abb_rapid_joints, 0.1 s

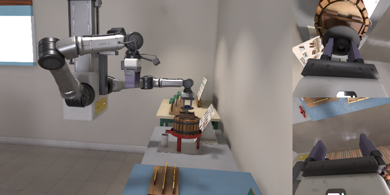R joints -1 125 19 103 129 -97 21, 381 -441 616, 0 0 -100, 0 -100 0, 94. L joints 88 54 -86 65 88 -92 -77, 612 484 342, 0 0 -100, -100 -2 0, 41. Torso joints 390. Base. Camera 604 -1496 749, -15 97 -18, 99 16 2
T_ROB_R: MoveAbsJ [-0.7,125.4,18.5,102.7,128.5,-96.5,21.2], vmax, fine, tool0;
T_ROB_R: g_MoveTo 94.0;
T_ROB_L: MoveAbsJ [88.4,53.6,-85.7,65.0,87.7,-92.2,-77.4], vmax, fine, tool0;
T_ROB_L: g_MoveTo 41.3;
Set_torso [389.6];
Set_base [0.0,0.0,0.0];

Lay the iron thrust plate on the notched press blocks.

T_ROB_R: MoveAbsJ [-0.8,125.4,18.6,102.7,128.6,-96.5,21.2], vmax, fine, tool0;
T_ROB_L: MoveAbsJ [86.2,53.6,-85.6,65.1,87.0,-90.1,-77.3], vmax, fine, tool0;
T_ROB_L: g_MoveTo 31.3;
